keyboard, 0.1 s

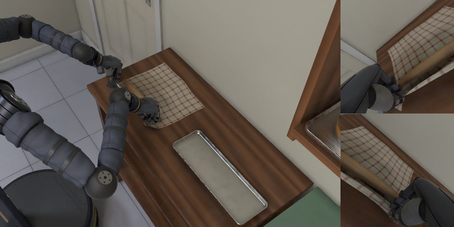R -109 1108 913, 1 100 1, 82 -1 58, 0, tips 15 38 125, 21 49 125, 5 46 125, -13 48 122, -28 49 109. L -252 1106 1126, 1 100 1, -82 2 -58, 0, tips 15 -38 125, 21 -49 125, 3 -46 125, -12 -47 122, -28 -49 109. Base. Camera 1955, -2 76 64, 100 2 0

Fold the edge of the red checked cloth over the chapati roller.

R> d2 r2 w1 L> d2 r2 w1
